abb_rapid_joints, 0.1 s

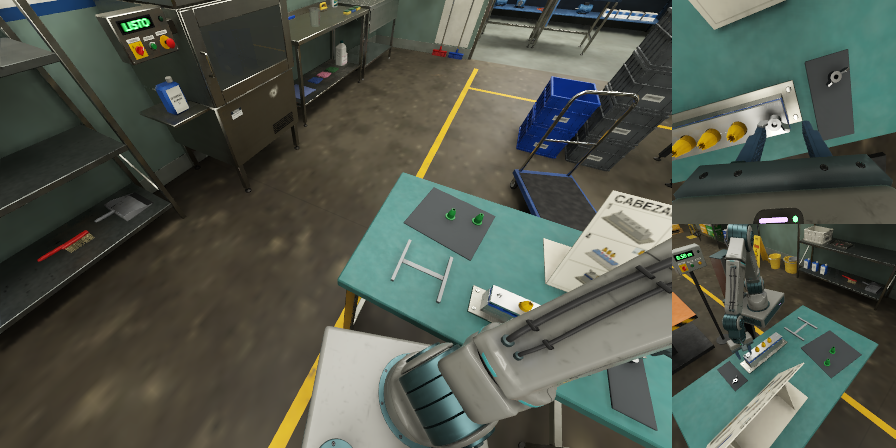R joints 56 26 -14 113 9 41 -45, 237 -423 97, 0 -1 -100, -50 -87 1, 51. Torso joints 563. Base. Camera -2 164 688, 62 11 -78, 17 -98 0
MoveAbsJ [55.8,26.4,-13.8,113.1,8.7,41.3,-44.8], vmax, fine, tool0;
g_MoveTo 51.3;
Set_torso [562.7];
Set_base [0.0,0.0,0.0];

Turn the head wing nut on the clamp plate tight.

MoveAbsJ [57.1,30.5,-11.0,105.6,8.3,44.8,-50.6], vmax, fine, tool0;
g_MoveTo 51.7;
